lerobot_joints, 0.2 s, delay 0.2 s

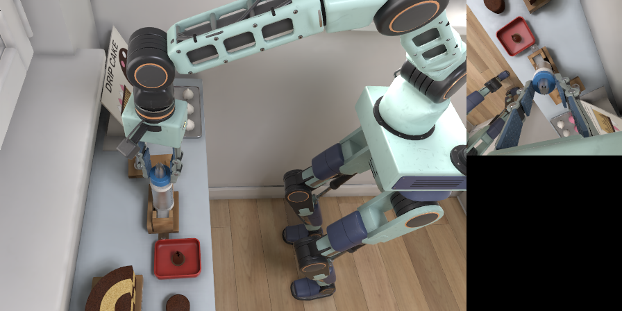R joints -31 44 -26 74 20 66 106, 606 155 182, 0 0 -100, 98 -22 0, 42. Torso joints 361. Camera 557 578 816, -13 -58 -80, -99 7 11
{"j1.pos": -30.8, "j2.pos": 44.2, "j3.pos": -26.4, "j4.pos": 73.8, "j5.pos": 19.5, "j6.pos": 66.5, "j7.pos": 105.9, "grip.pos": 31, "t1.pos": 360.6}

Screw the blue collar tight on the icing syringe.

{"j1.pos": -33.1, "j2.pos": 45.4, "j3.pos": -30.8, "j4.pos": 73.1, "j5.pos": 22.8, "j6.pos": 67.9, "j7.pos": 125.8, "grip.pos": 38, "t1.pos": 360.7}
